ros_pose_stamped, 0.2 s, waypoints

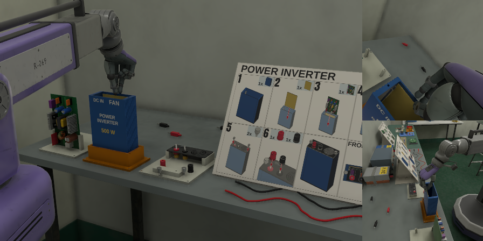R 784 -16 206, 2 3 -100, 100 -8 1, 1, tips 16 40 122, 23 59 122, 7 54 123, -8 28 65, -18 30 57. Base. Camera -546 -453 535, 94 18 -29, 18 -98 -2
pose: {position: {x: 0.7844, y: -0.0164, z: 0.2057}, orientation: {x: -0.734, y: -0.679, z: -0.015, w: 0.004}}
gripper: {position: 0.0013}
thumb: {thumb_x: 0.0158, thumb_y: 0.0400, thumb_z: 0.1216}
index: {index_x: 0.0233, index_y: 0.0587, index_z: 0.1217}
middle: {middle_x: 0.0074, middle_y: 0.0538, middle_z: 0.1232}
ring: {ring_x: -0.0078, ring_y: 0.0284, ring_z: 0.0648}
little: {little_x: -0.0175, little_y: 0.0300, little_z: 0.0566}
base: {forward: 0.0000, left: 0.0000, turn_left: 0.000}

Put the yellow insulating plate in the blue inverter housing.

pose: {position: {x: 0.7844, y: -0.0164, z: 0.2059}, orientation: {x: -0.734, y: -0.679, z: -0.015, w: 0.004}}
gripper: {position: 0.0096}
thumb: {thumb_x: 0.0159, thumb_y: 0.0350, thumb_z: 0.1217}
index: {index_x: 0.0233, index_y: 0.0627, index_z: 0.1227}
middle: {middle_x: 0.0074, middle_y: 0.0588, middle_z: 0.1232}
ring: {ring_x: -0.0078, ring_y: 0.0284, ring_z: 0.0677}
little: {little_x: -0.0165, little_y: 0.0300, little_z: 0.0586}
